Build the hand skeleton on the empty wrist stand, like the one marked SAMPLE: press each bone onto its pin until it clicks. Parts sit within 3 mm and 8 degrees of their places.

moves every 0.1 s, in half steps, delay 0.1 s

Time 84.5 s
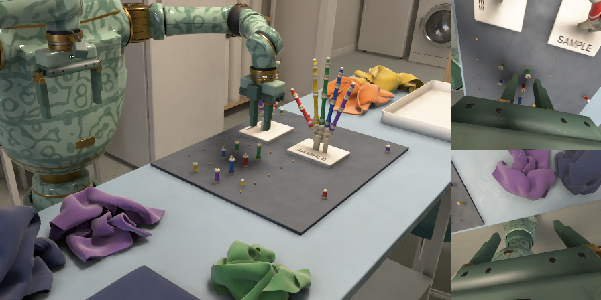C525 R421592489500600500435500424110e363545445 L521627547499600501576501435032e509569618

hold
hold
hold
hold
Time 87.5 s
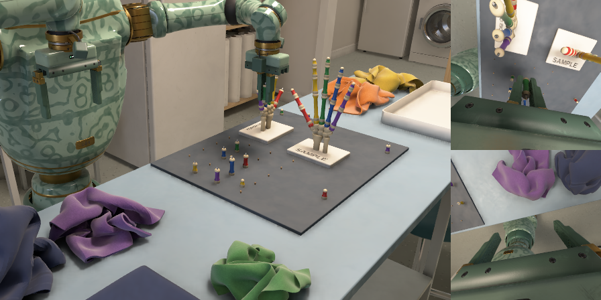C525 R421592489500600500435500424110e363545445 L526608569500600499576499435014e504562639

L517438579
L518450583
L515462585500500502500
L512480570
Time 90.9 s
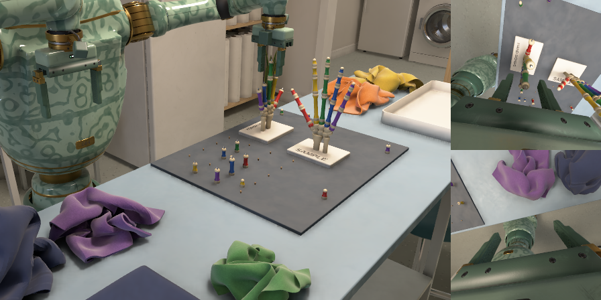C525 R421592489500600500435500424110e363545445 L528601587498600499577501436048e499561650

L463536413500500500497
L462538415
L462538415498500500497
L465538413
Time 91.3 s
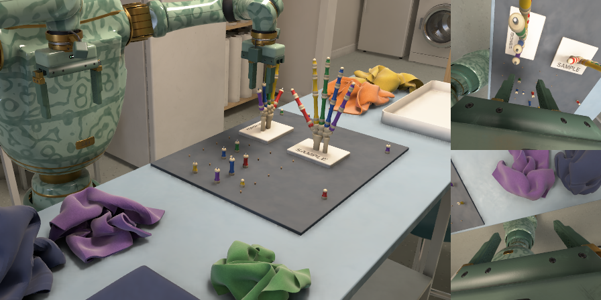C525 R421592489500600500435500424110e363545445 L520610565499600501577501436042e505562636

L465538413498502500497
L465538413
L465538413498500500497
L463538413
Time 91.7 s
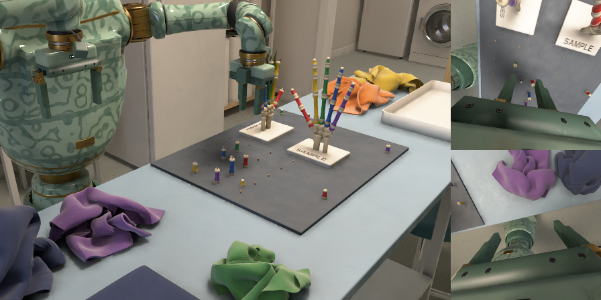C525 R421592489500600500435500424110e363545445 L513617549499600501576501435036e509566619

L464538415498500498496
L466540416
L468542426500500500500
L478538449
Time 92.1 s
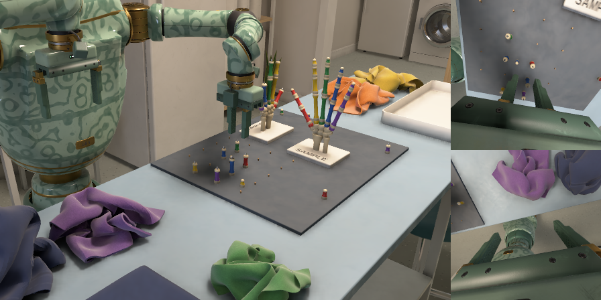C525 R421592489500600500435500424110e363545445 L505626530500600501576501436032e509570601

L488528471
L496512489
L498502498
hold
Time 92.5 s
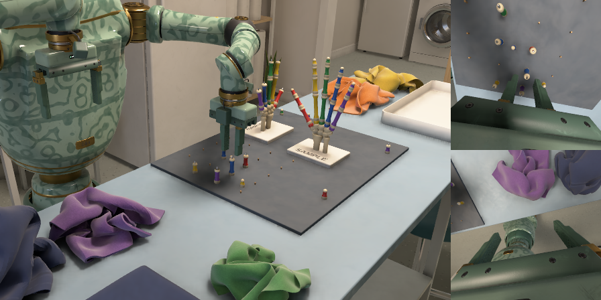C525 R421592489500600500435500424110e363545445 L503631524500600501576501436032e508573597

hold
hold
L500532500498500500497
L502564500498500500493
L502568500
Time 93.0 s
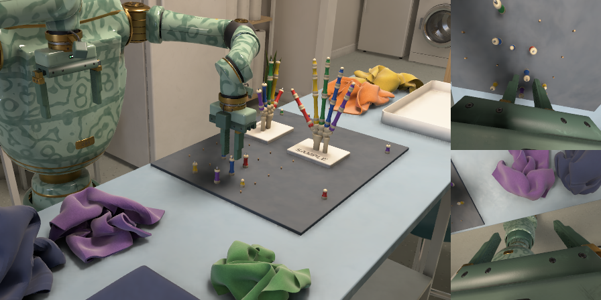C525 R421592489500600500435500424110e363545445 L503639524500600500576500436025e508577597

L500552502
L500530502
hold
hold
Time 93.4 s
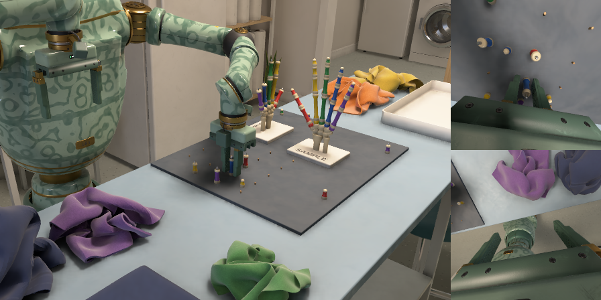C525 R421592489500600500435500424110e363545445 L503646524500600500576500435025e508581597

L500498502498500498475
hold
L498498500500500500500
hold
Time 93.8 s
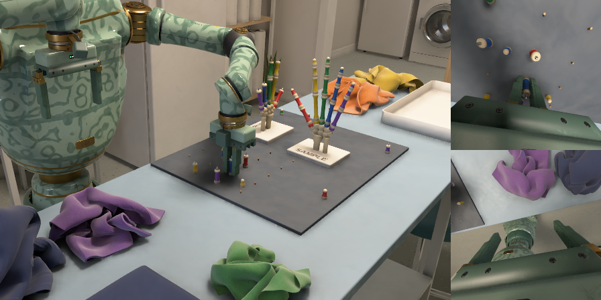C525 R421592489500600500435500424110e363545445 L503646524501600500576499436014e508581597

hold
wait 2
L500482502
L501462506
L509448528502500500500
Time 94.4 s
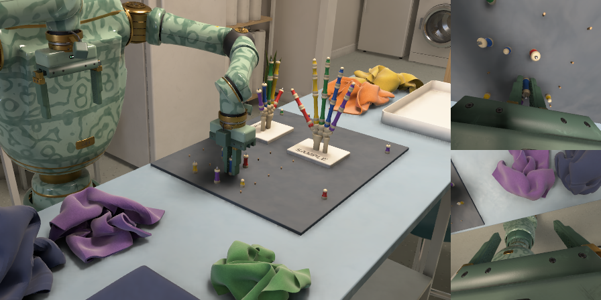C525 R421592489500600500435500424110e363545445 L503643524501600500576499435014e508579598

L518444553502500498500
L524444570502500498500
L527444577505500497500
L527444579507500497500
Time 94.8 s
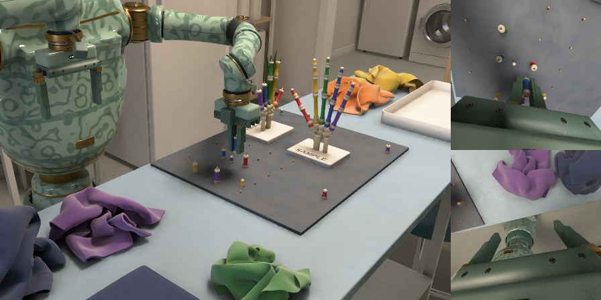C525 R421592489500600500435500424110e363545445 L508630539502600501576499435014e510571611

L527444579507500497500
L529442579505500497500
L529444579505500497500
L529444579507500497500
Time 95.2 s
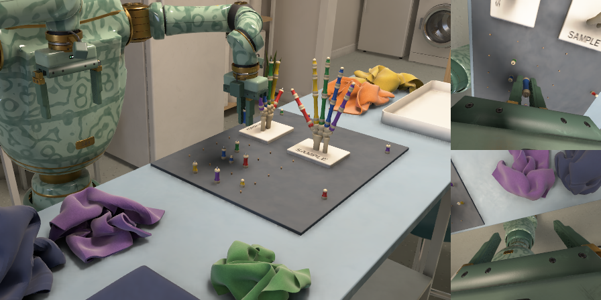C525 R421592489500600500435500424110e363545445 L514619553505600504576499435014e508564627

L529444579507500497500
L527444579505500497500
L527444579505500497500
L529446579507500497500
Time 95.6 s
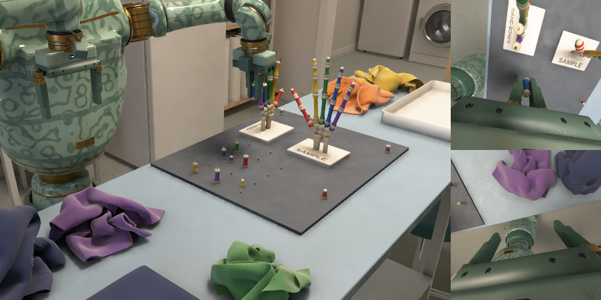C525 R421592489500600500435500424110e363545445 L520607571507600507576499435014e503559640

L529452577507500497500
L524470562505500497500
L516488542
L508498522
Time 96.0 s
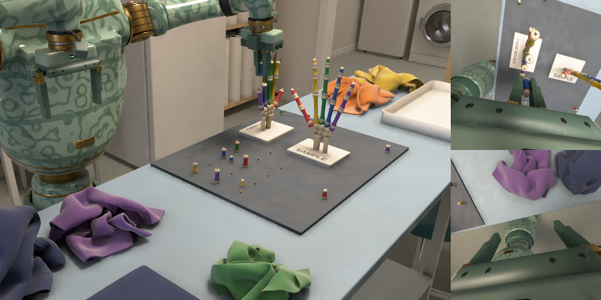C525 R421592489500600500435500424110e363545445 L525599585508599509576500435014e499558649

hold
hold
hold
hold
L500510500502498498500
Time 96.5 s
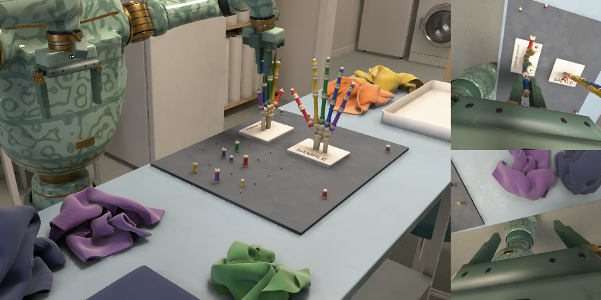C525 R421592489500600500435500424110e363545445 L526599587509599510576500435014e498558650

L500520500
L500522502
L501520504
L501518504
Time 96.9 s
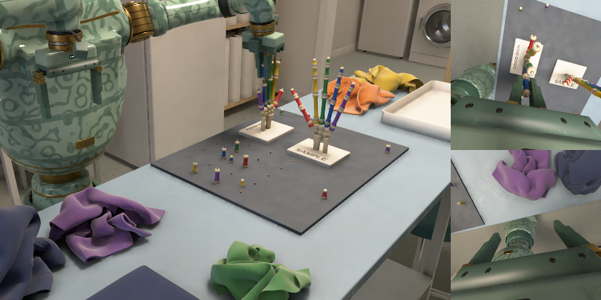C525 R421592489500600500435500424110e363545445 L526603587509599511577500436014e498560650

L500518502
L500512502
hold
hold
